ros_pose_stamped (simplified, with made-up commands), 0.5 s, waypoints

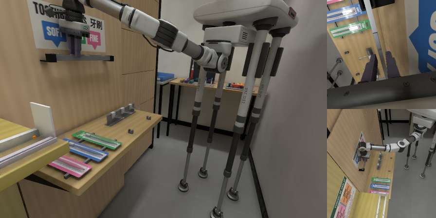R 853 -289 1098, 6 -12 -99, 46 -88 13, 19. Base. Camera 1021 472 1120, -64 -70 -33, -75 65 7
pose: {position: {x: 0.8526, y: -0.2895, z: 1.0977}, orientation: {x: 0.969, y: 0.239, z: 0.014, w: 0.064}}
gripper: {position: 0.0191}
base: {forward: 0.0000, left: 0.0000, turn_left: 0.000}

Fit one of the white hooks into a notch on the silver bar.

pose: {position: {x: 0.8458, y: -0.2757, z: 1.1211}, orientation: {x: 0.968, y: 0.239, z: 0.016, w: 0.077}}
base: {forward: 0.0001, left: -0.0001, turn_left: 0.000}
